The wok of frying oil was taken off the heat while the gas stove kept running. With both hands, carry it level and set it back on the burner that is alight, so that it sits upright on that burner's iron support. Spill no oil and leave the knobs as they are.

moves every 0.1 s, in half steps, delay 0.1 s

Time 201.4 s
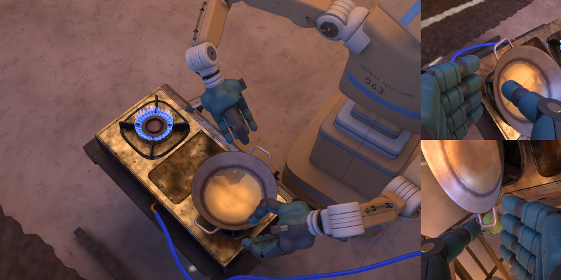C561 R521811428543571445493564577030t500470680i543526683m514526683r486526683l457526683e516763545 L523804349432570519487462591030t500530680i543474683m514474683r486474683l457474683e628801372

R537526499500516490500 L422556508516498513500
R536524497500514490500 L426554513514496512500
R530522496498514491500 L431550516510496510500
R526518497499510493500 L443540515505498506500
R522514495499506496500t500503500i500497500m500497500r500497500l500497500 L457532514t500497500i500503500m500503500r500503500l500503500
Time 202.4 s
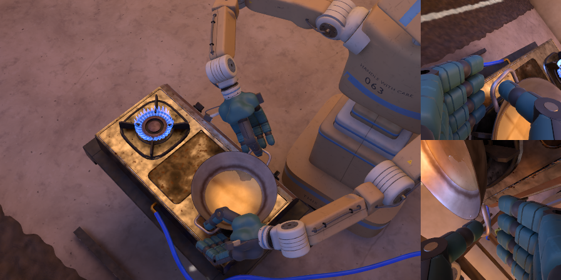C561 R531821424541567438511564576018t500476680i543520683m514520683r486520683l457520683e518775548 L497823354426562526489450586018t500524680i543481683m514481683r486481683l457481683e618791378

Rt500501500i500495500m500495500r500495500l500495500 Lt500500499i500505500m500505500r500505500l500505500
Rt500499500i500495500m500495500r500495500l500495500 Lt500501500i500505500m500505500r500505500l500505500
Ri500495500m500495500r500495500l500495500 Li500505500m500505500r500505500l500505500
Ri500495500m500495500r500495500l500495500 Li500505500m500505500r500505500l500505500
Ri500495500m500495500r500495500l500495500 L505496503501500502500i500505500m500505500r500505500l500505500
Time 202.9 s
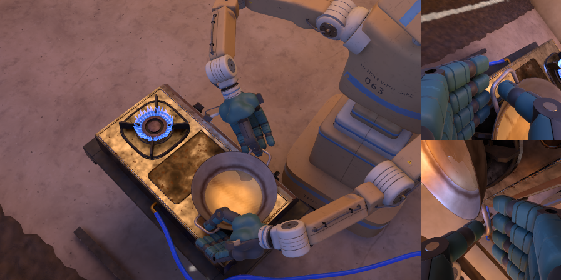C561 R531821424541567438511564576010t500476681i543512683m514512683r486512683l457512683e518775548 L497823354426562526489450586010t500524680i543488683m514488683r486488683l457488683e618791378

Ri500495500m500495500r500495500l500495500 Li500501500m500501500r500501500l500501500
Rt500504499i500501500m500501500r500501500l500501500 Lt500497499
Rt500507498i500501499m500501499r500501499l500501499 Lt500494498i500500499m500500499r500500499l500500499
Rt500509497i500500499m500500499r500500499l500500499 Lt500492497i500501499m500501499r500501499l500501499
hold
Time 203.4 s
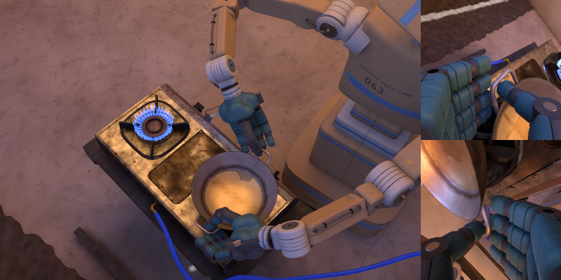C561 R531821424541567438511564576006t500478680i543510683m514510683r486510683l457510683e518775548 L497823354425561527490450586006t500522679i543490683m514490683r486490683l457490683e618792378

Rt500508497i500498499m500498499r500498499l500498499 Lt500494498i500502499m500502499r500502499l500502499
Rt500507498 L506496501
R499496508500496503500 L510496497500496497500i500501500m500501500r500501500l500501500
R490496513501492504500 L518496494503492495500
R476496519502486509500 L530496489507486492500
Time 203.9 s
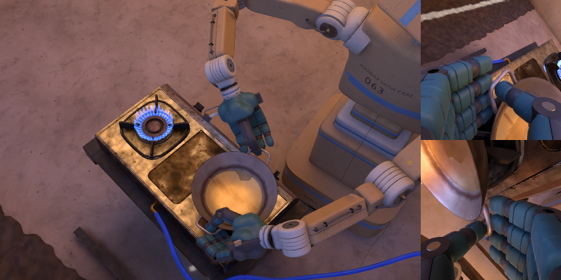C561 R530821425542567439508564576003t500480679i543509682m514509682r486509682l457509682e518775547 L498823354426562526486449585003t500520679i543491682m514491682r486491682l457491682e619793378

R462496523500478516500 L544496485511480489500
R451496521499474518500 L554496485514474489500
R445496518499472518500i500499500m500499500r500499500l500499500 L558496487516472488500
R444498513496472518500 L559496491518472488500t500496499m500501500r500501500
R443498509495472519500 L561496493520472489500l500501500
